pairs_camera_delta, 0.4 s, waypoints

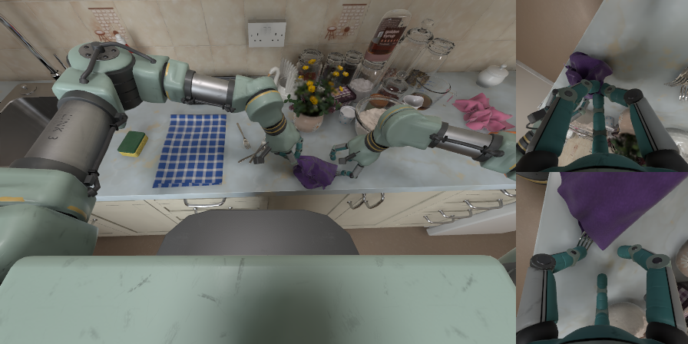R 294 -32 654, -13 31 94, 1 -95 31, 53, tips 0 -34 146, 30 17 147, -30 18 147. L 108 -45 590, 43 45 78, -87 -3 49, 1, tips 0 4 146, 9 -5 147, -5 -10 143. Base. Head 0 60. Camera 1485, 0 -50 -87

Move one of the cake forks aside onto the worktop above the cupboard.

R: position x=+0 y=+3 z=+5 rotation rx=+0.5 ry=+0.1 rz=+0.0 grip=+4 thumb thumb_x=+0 thumb_y=-7 thumb_z=+3 index index_x=+0 index_y=-1 index_z=+0 middle middle_x=+0 middle_y=+0 middle_z=+0 | L: position x=-12 y=-1 z=-4 rotation rx=+0.4 ry=+0.0 rz=+1.0 grip=+43 thumb thumb_x=+0 thumb_y=-33 thumb_z=-26 index index_x=-40 index_y=+23 index_z=-42 middle middle_x=+29 middle_y=+24 middle_z=-31 | base forward=+0 left=+0 turn_left=+0.0
